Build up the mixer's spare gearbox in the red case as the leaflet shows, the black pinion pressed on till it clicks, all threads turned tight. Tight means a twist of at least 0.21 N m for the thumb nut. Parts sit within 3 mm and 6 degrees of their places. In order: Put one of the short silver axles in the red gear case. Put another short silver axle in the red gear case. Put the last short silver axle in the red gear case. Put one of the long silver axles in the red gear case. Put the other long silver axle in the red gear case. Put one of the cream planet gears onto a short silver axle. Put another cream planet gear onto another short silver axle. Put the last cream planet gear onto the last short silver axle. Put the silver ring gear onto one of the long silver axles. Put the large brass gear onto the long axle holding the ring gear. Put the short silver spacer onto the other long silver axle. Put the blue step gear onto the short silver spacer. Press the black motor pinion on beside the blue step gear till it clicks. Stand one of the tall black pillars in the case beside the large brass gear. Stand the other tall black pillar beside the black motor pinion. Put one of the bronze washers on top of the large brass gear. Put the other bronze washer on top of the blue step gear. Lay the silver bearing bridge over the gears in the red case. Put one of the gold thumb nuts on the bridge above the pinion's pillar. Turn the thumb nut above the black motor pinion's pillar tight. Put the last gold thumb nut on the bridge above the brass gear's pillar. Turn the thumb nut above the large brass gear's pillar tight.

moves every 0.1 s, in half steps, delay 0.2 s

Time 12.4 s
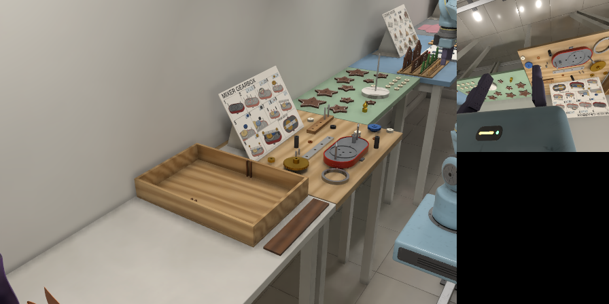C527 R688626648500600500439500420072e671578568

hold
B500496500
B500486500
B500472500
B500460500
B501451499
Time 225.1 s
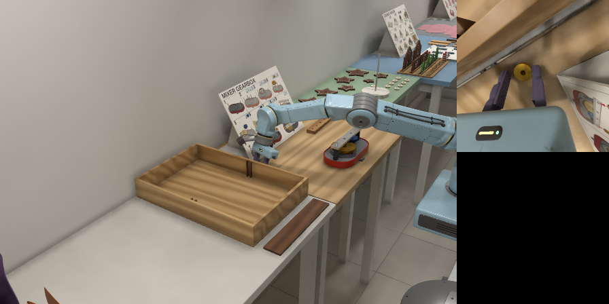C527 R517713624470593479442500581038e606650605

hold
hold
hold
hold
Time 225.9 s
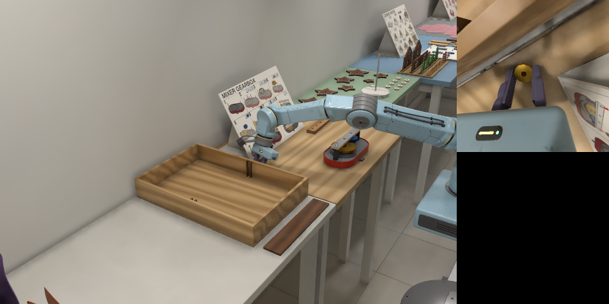C527 R517713624470593479442500581027e606650605

R504458500500490500500
R513432502500482500500
R524414502500476500500
R546408503500474500500
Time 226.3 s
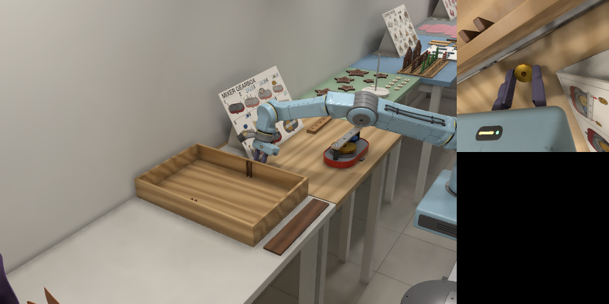C527 R518705624471593476436500577027e608646606

R565414504499472498500
R584432505499470498500
R597448508499470498500
R609466508499470498500
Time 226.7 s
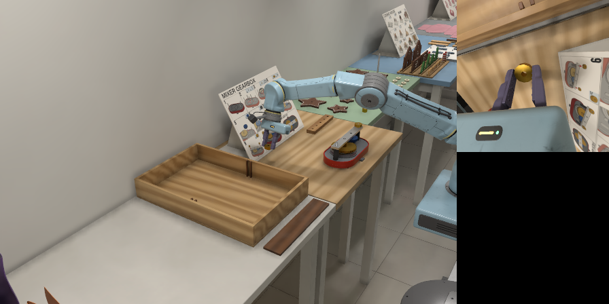C527 R531687625477593471421499561027e616627605

R610482510499470498500e560420495
R614492510499470498500
R614498510499470498500
R614502510499470498500
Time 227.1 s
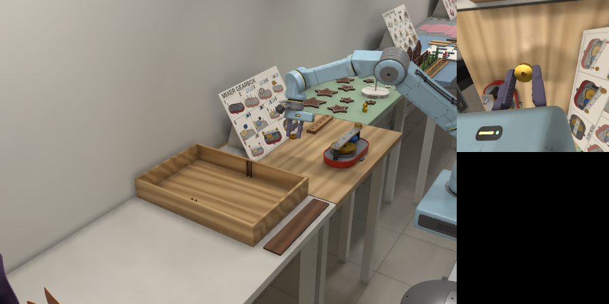C527 R555681628483593466409499542027e630608605

R613502511499472498500
R609502508501472497500
R595504508501474497500
R567510507499480498500
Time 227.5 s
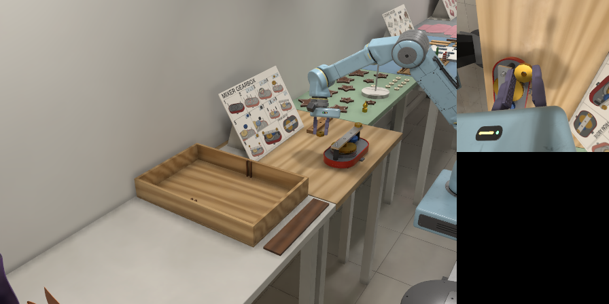C527 R579681630491593463402499522027e643597606

R537516504500488500500
R517514502
hold
hold
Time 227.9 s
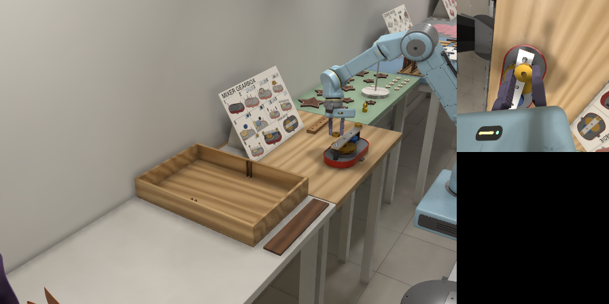C527 R589684631495593463401499511027e647594607

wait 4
R499502498
R500504496
R498506492
R499506491
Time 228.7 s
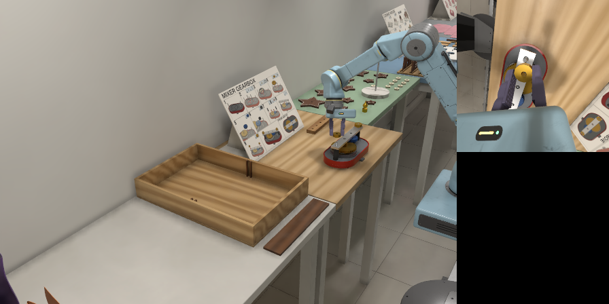C527 R589684631495593463401500512027e647594607

R499506491499500498500
R498504492
R498504492
R500506493
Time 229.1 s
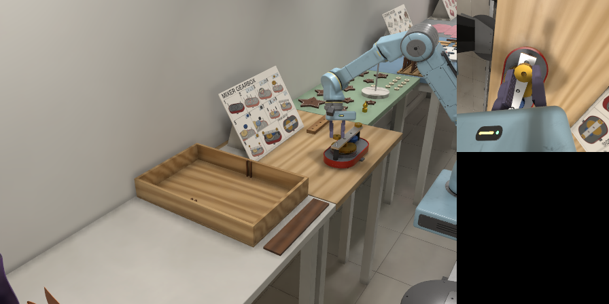C527 R589686629496593462401500512027e646594607

R500506496
R498508497
R499510498
R500510500
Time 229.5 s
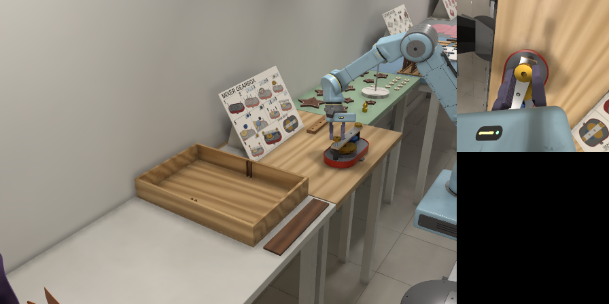C527 R589687627496593463401500512027e646595606

R501510502
R500512500
R500508500
hold
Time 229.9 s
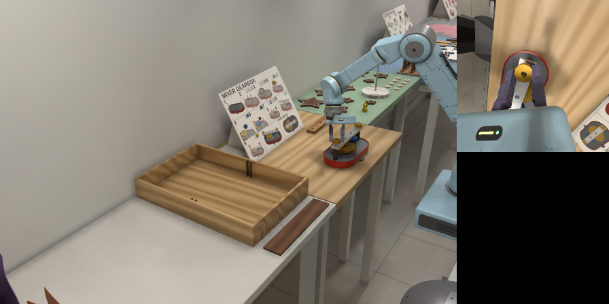C527 R589689627496593462401500512027e645595607

hold
R499502498500498500513
hold
hold
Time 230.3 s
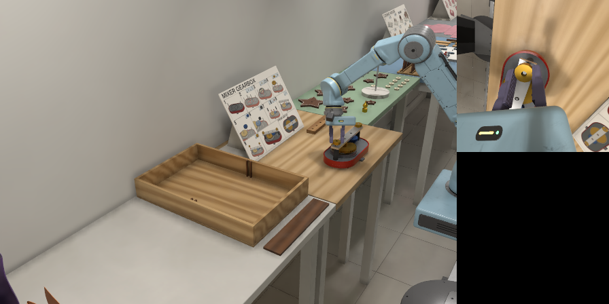C527 R589690627496593462401501512027e645596607

hold
R498498501
R494498501501500502500
R493500500503490501500
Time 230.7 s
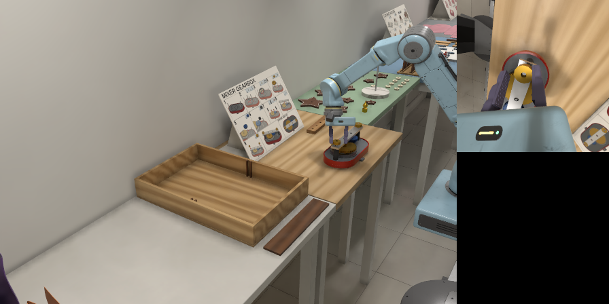C527 R589690627496593462401501511040e645596607

R498500497503468501500
R500500493505444501500
R503500489507426500500
R504502486508414502500
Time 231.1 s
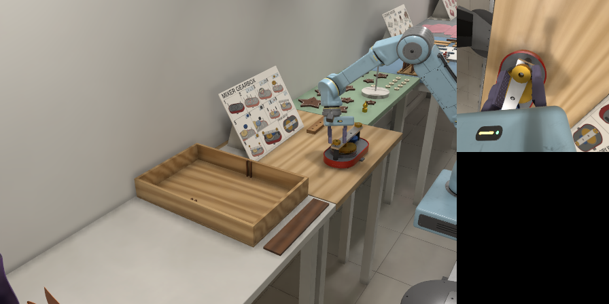C527 R588690627502593464400500494040e643597607

R507502489506408503500
R510500490507408505500
R511500491506412506500
R512500493504410507500
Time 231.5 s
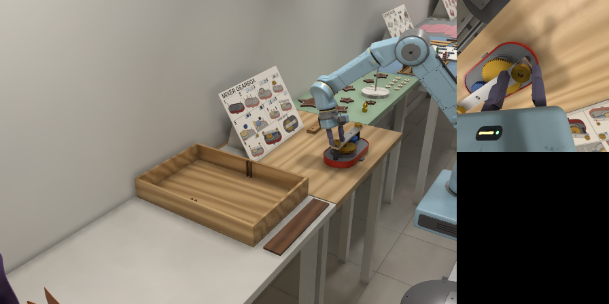C527 R589690624520595477424500435040e642597606

R512500497504412507500
R512500497502410508500
R513500499501410509500
R514502504500410507500
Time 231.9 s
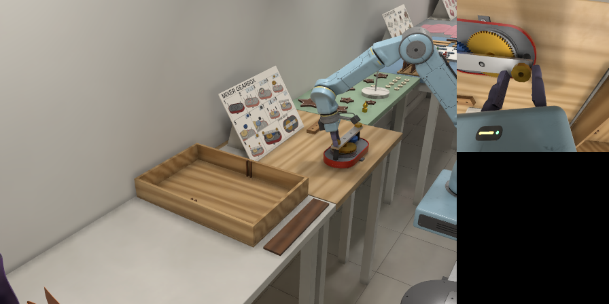C527 R592690623524597496483500401040e645595605

R515500505498410508500
R513500506496410509500
R511500507495412507500
R508500509494412506500
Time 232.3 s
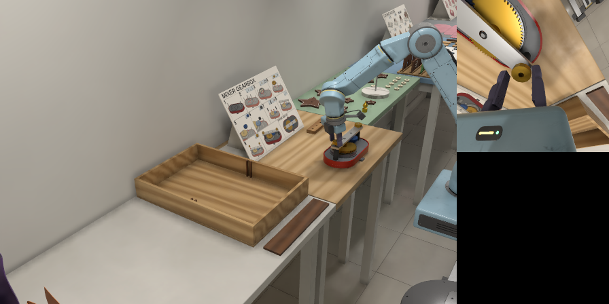C527 R595690624515598509551500414040e652591606

R507500512493410504500
R505500513492410502500
R503500512492412502500
R502502515491410501500e519500528
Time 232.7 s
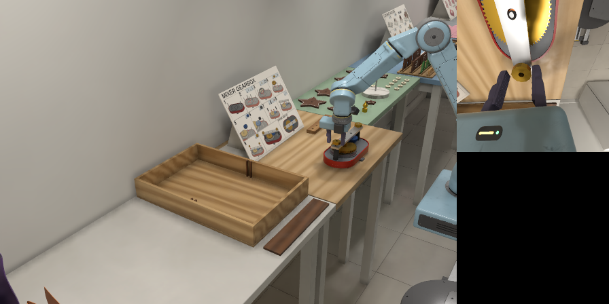C527 R597690626504599511594500465040e658588610

R499502514490410499500
R495502512490412499500
R494500513492410498500
R494500510493418495500
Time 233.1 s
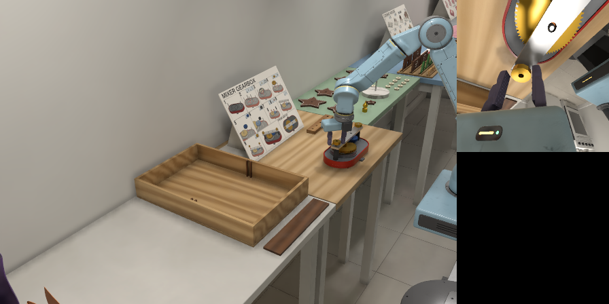C527 R597691629499600505594500533040e661589618

R491502505495436496500
R492500502496460498500
R497500499499482498500
hold
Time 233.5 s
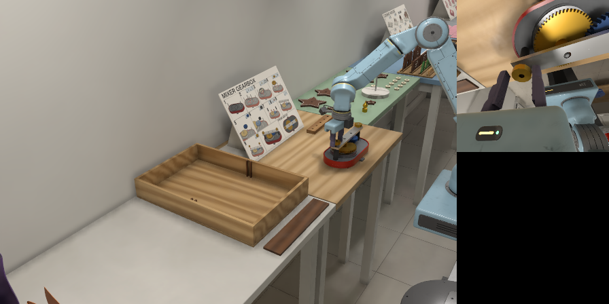C527 R595691631499600500563500578040e661592625

hold
hold
hold
R498498501500500500480
hold
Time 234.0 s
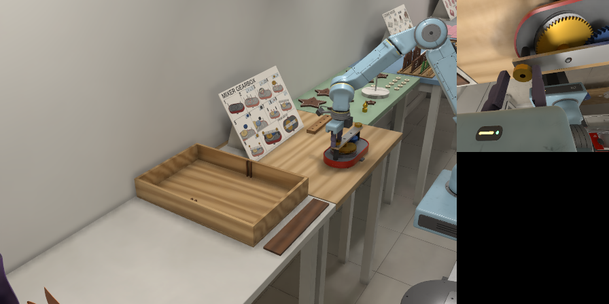C527 R595691630500600500559500580040e661592625

hold
hold
hold
hold
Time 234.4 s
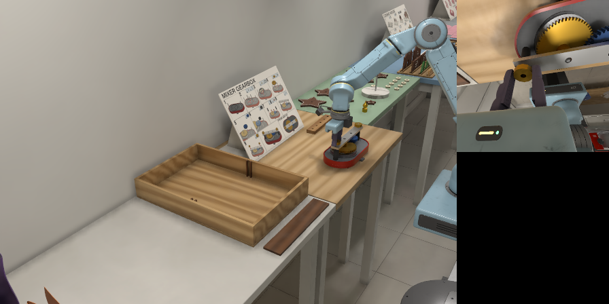C527 R595690630500600500559500581029e661592625

R502500499500506500500
R503500498500528500500
R506500494500552500500
R507500492500578500500
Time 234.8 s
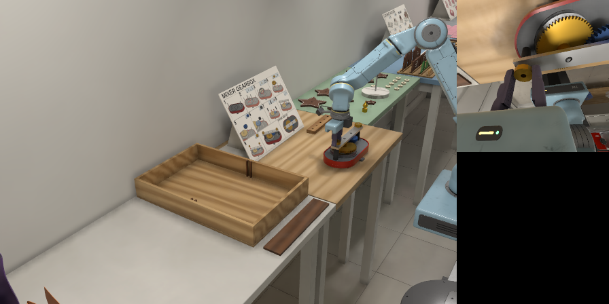C527 R595690630500600500567500575029e661592624

R507500489500600500500
R505500488500606500500
R502500487500608500500
R499500487500608500500
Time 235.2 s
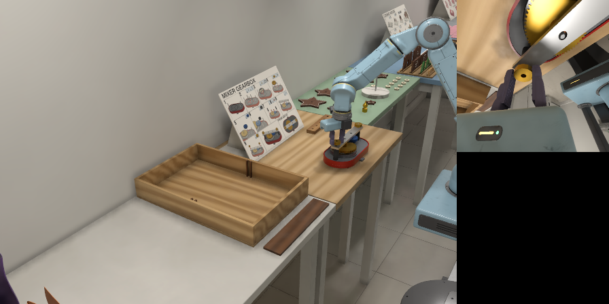C527 R596690628500600500599500514029e660590618

R497500488500610500500
R493500488502608499500
R492500491502608499500
R489500493500608500500
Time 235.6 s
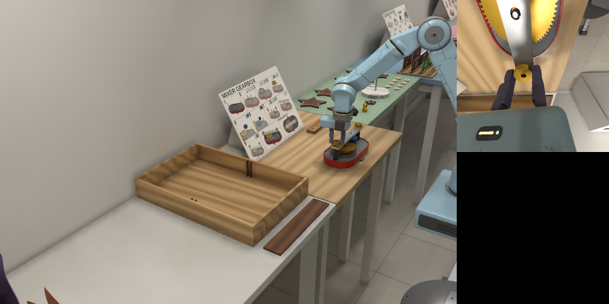C527 R595691625500600500578500437029e658589611

R488500495500606500500
R487500498502608499500
R484500500502612499500
R486500504502614499500e478506466
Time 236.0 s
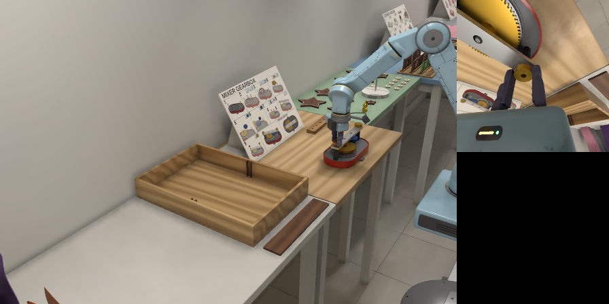C527 R593691624500600500507500400029e654589605

R486500508503614501500
R487500510502614499500
R489500513502612499500
R492500514502612499500
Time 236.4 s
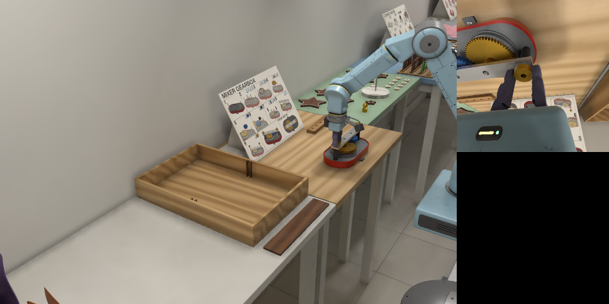C527 R590691625500600499428500431029e650591599

R496500516502612499500
R498500517502614499500
R503500517502614499500
R505500516502614499500
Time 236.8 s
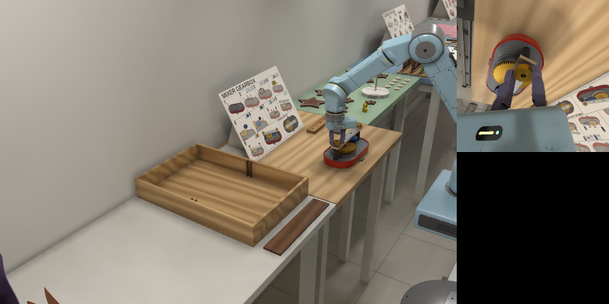C527 R589691628500600500400500510029e646593593

R508500514502614499500
R511500512502614499500
R512500509499612498500e481514460
R515500505499614498500
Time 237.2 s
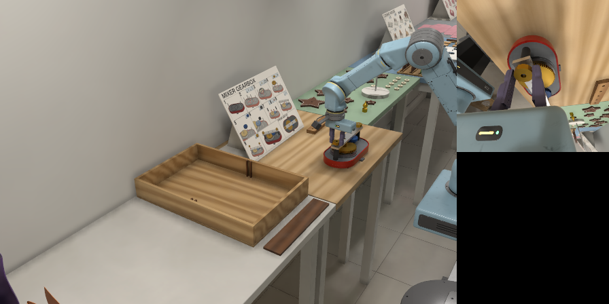C527 R590691630500600500443500582029e643595587

R515500503502614499500
R516500500500612500500
R514500496499612498500
R513500495499602498500
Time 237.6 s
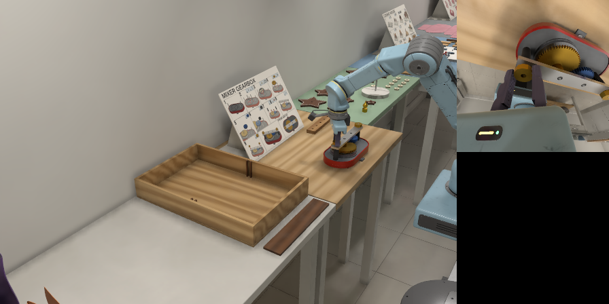C527 R593691631500600500525500597029e639598577

R508500493500580500500
R506498494500554500500
R502498496500524500500
hold
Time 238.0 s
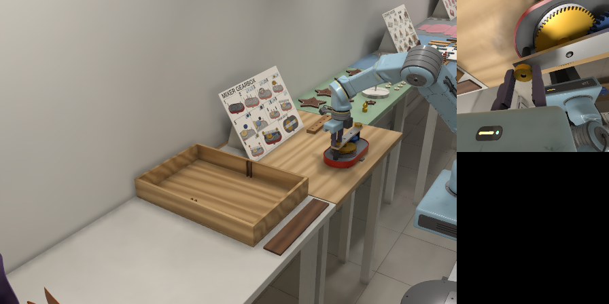C527 R595691630500600500577500564029e635603569

hold
R500498500500498500511
hold
hold
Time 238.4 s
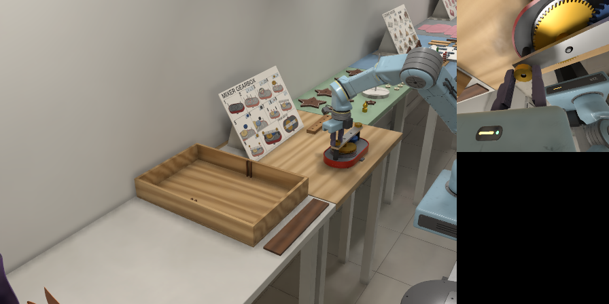C527 R595691630500600500579500562031e635603569

hold
hold
R503500501500496500500
R504500502500488500500
R501500506500470500500
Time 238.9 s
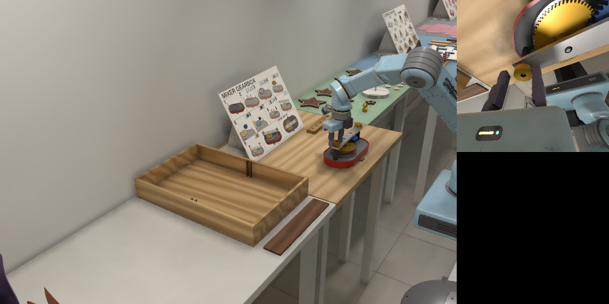C527 R595691630500600500578500563040e635603569

R497500506500448500500
R491500508500422500500
R485500506500402500500
R484500505500394500500
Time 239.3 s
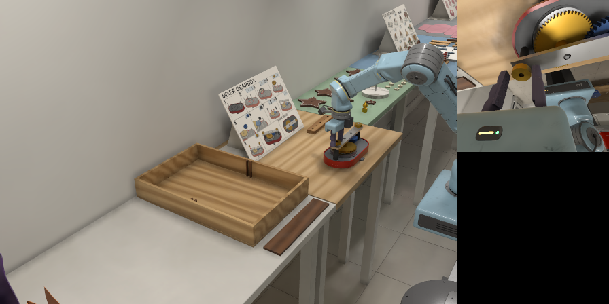C527 R595691631500600500555500583040e638600574

R485500502500390500500
R483498498500390500500
R484500496500392500500
R486500492500392500500
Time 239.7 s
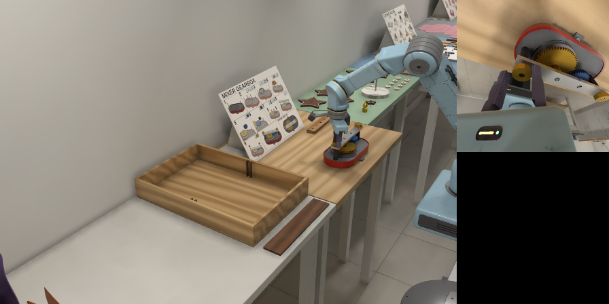C527 R592691632500600500478500597040e641596584

R487500489500392500500
R491500484500394500500
R494500485500394500500
R497498483499394498500
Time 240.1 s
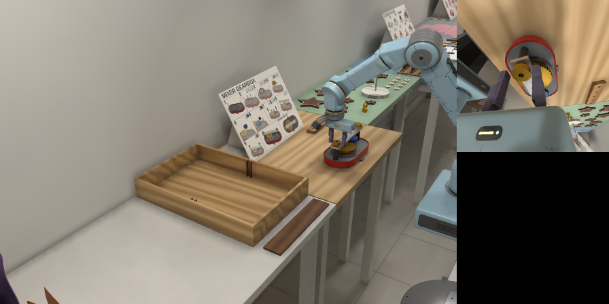C527 R589691630500600500413500549040e644594591

R500500484499392498500
R504500484500390500500
R508500486500392500500
R511500487500394500500
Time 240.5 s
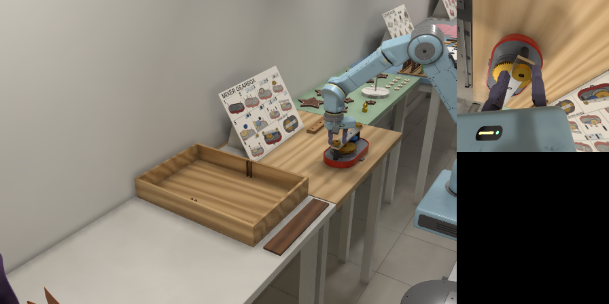C527 R588691626500600500405500469040e648592596

R512502489500392500500
R514500492500394500500
R515500494499392498500
R518500499499392498500
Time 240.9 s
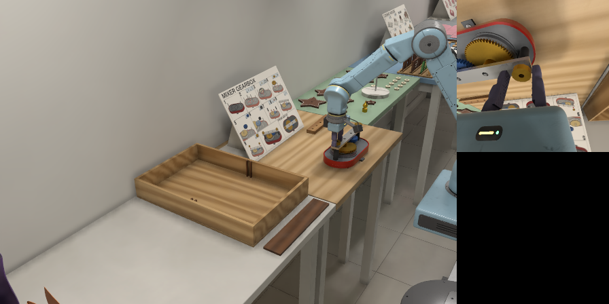C527 R591691623500600500458500409040e652590602

R517500502498394501500
R515500505498394501500
R514500508500392500500
R513500511500394500500
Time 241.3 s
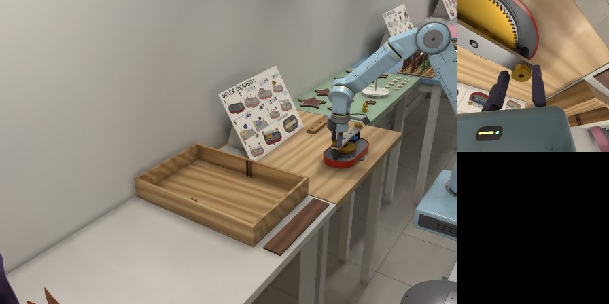C527 R594691623500600500539500408040e656589608

R511500515500392500500
R506500515500394500500
R504500514500394500500
R501500518500392500500
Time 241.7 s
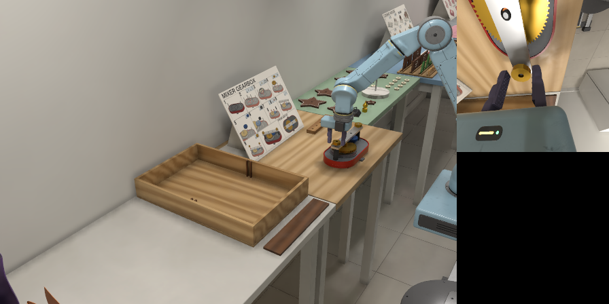C527 R597691626500600500594500466040e660589614

R497500518499396498500
R495500512499414498500
R492500507498436501500e499506514
R495500503498464501500e499504505
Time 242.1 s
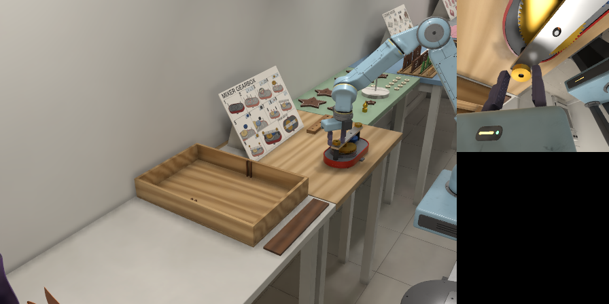C527 R597691629501600500590499543040e661591621

R497500499500488500500
R500500500
hold
hold
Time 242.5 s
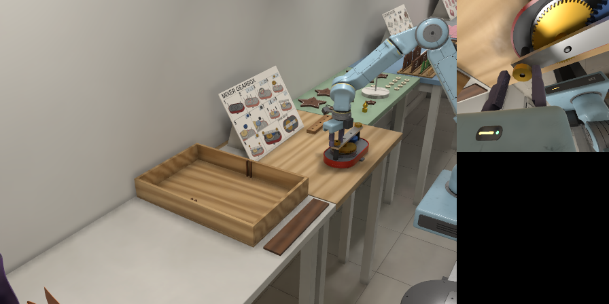C527 R596691630500600500578500563040e661591622

R499502498
R499502498500500500480
hold
hold
hold
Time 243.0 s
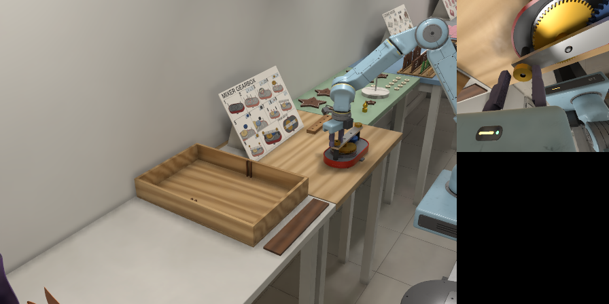C527 R596691630500600500578500563030e661591622

hold
R500500500
R500500500499504498500
R501500497500526500500
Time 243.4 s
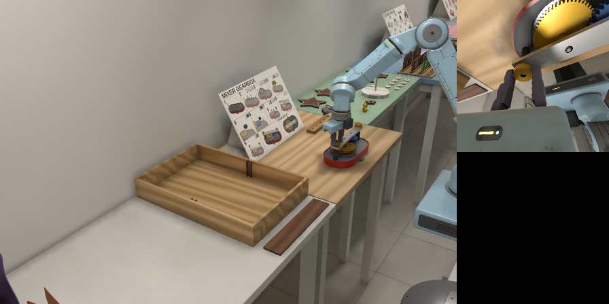C527 R595691630500600500578500562029e661591622

R504500495500552500500
R504502491500578500500
R503502489500600500500
R502500487500610500500
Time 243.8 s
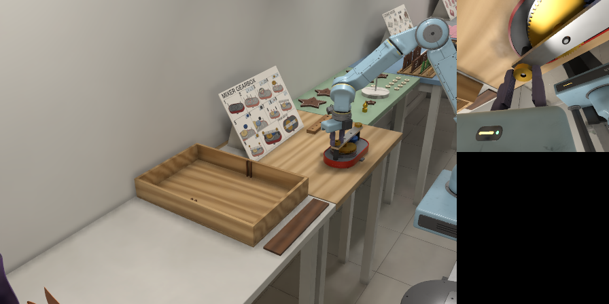C527 R596691628500600500595500530029e660590619

R500500488500608500500
R496500489500608500500
R494500490502610499500
R492500491502610499500
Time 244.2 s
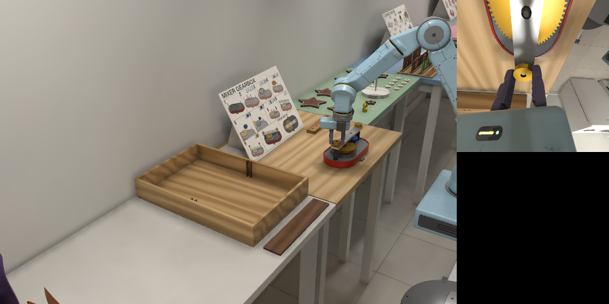C527 R596691625500600499587500450029e658589612

R492500493502608499500
R491500496502610499500
R489500497502610499500
R488500500502610499500
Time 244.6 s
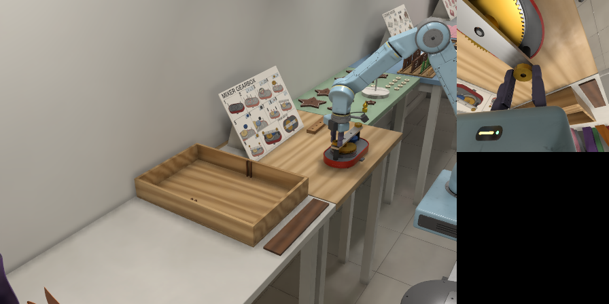C527 R593691624500600499522500402029e655589606

R490500503502608499500
R490500506502608499500
R491500508502608499500
R494500510502610499500
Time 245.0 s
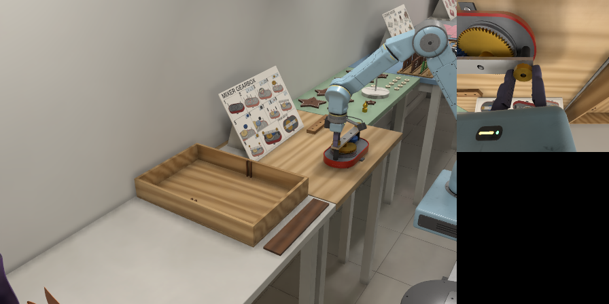C527 R590691625500600500442499418028e651590600

R495500512502610499500e479508468
R498500513502608499500e478510466
R500500512502608499500
R503500512500608500500
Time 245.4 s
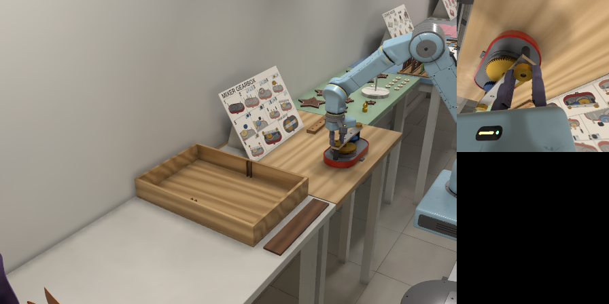C527 R589691627499600500401499488028e647592594

R504500511499608498500
R508500509499608498500
R509500508500610500500
R511500507500610500500
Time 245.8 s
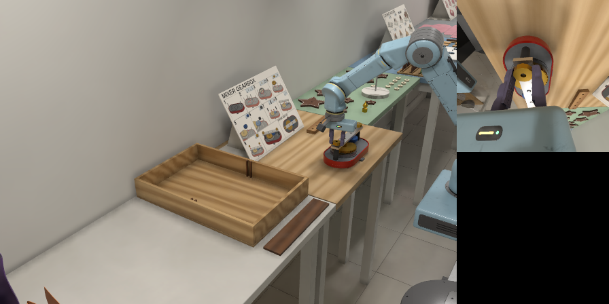C527 R590691630500600500424500565028e643594588

R512500505500608500500
R513500502500608500500
R513500499500608500500
R514500496500610500500
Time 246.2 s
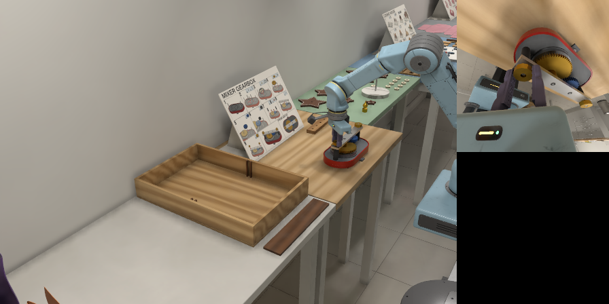C527 R593691631500600500497500600028e640597581

R510500494500604500500
R508500493500588500500
R506500494500566500500
R502500496500536500500
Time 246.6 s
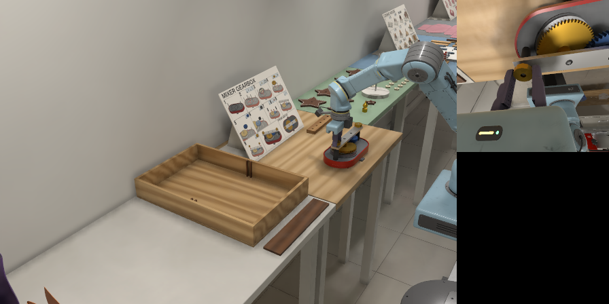C527 R595691630500600500567500574028e636601571

hold
hold
R500500500500500500511
hold
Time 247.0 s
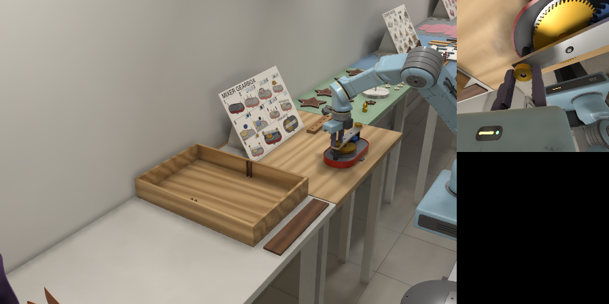C527 R595691630500600500578500562028e635603569

hold
hold
hold
R501500502500496500500
R502498503500488500500
